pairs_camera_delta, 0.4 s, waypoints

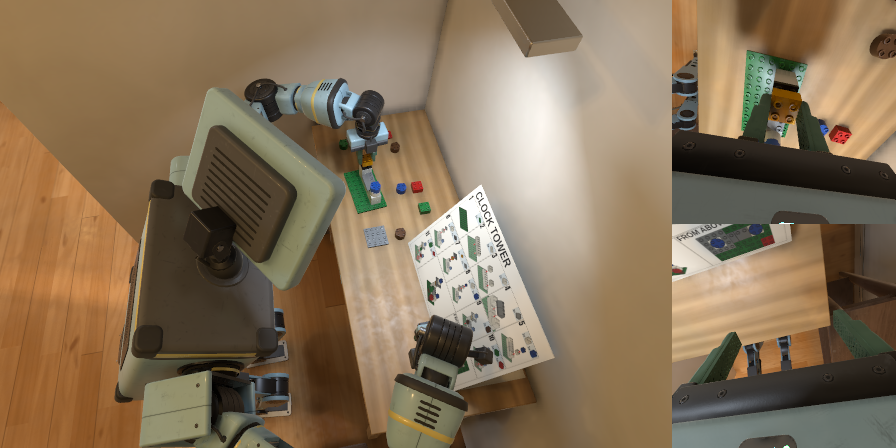R 188 297 875, 3 49 87, 13 86 -49, 110. L 93 -201 1281, 4 50 87, 96 -25 10, 30. Base. Camera 1116, -3 -50 -87

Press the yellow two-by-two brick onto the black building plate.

L: position x=-1 y=+1 z=+5 grip=-30 | base forward=+0 left=+0 turn_left=+0.0
